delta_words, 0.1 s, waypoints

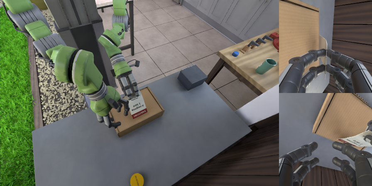R -70 459 185, 28 96 -9, 54 -8 84, 28, tips 19 -22 146, 18 22 147, -18 22 147, -18 -22 146. L -20 483 293, 40 53 -75, 25 -85 -47, 0, tips 18 6 146, 18 -5 146, -18 -6 145, -18 6 146. Base. Camera 1449, 2 85 53, 100 -2 0

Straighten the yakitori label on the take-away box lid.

R right 21 down 22 away 12 tipaway 2 tipleft 5 close 1t500500500i500500499m500500500r500500500 L left 5 down 20 away 1 cw 1t501492496i500510495m501508497r501486493 B500499500
